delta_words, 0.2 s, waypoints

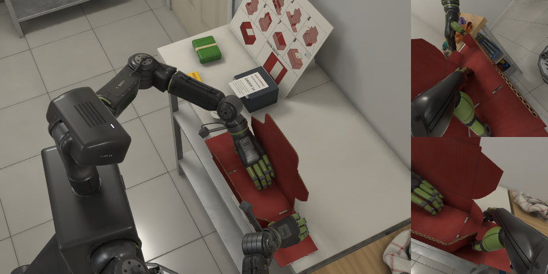R 177 1364 701, -8 92 39, 91 -10 40, 61, tips 16 29 125, 21 106 120, 4 103 123, -13 115 117, -29 112 97. L 107 1398 925, 15 99 4, -42 3 91, 96, tips 15 37 105, 21 -130 107, 4 -130 108, -13 -131 104, -31 -125 84. Base. Camera 2244, -2 80 60, 100 2 0

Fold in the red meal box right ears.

R right 3 down 1 away 17 tipaway 0 close 48t502519492i500472507m500471501r500471504l501476512 L left 5 down 17 away 1 tipaway 1 cw 1 tipleft 1t501488509i500501501m504512507r500500500l500499499 B500500500
